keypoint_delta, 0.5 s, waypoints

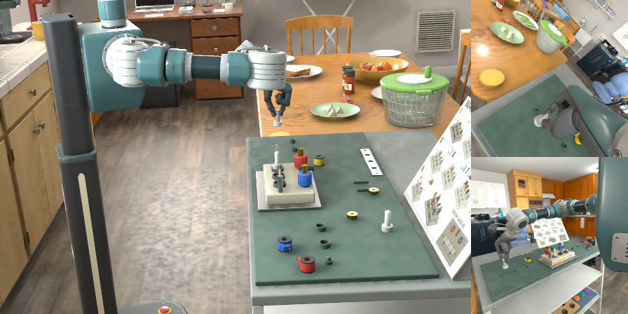R 101 624 1968, 0 100 1, 94 0 33, 1, tips 15 34 124, 16 56 125, 7 44 66, -10 41 58, -21 40 53. Base. Camera 1548, -2 36 93, 100 5 0

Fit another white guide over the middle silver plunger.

R492450394507501501498501498t502517494i503483493m500501497r499502498l500501499 B500500500
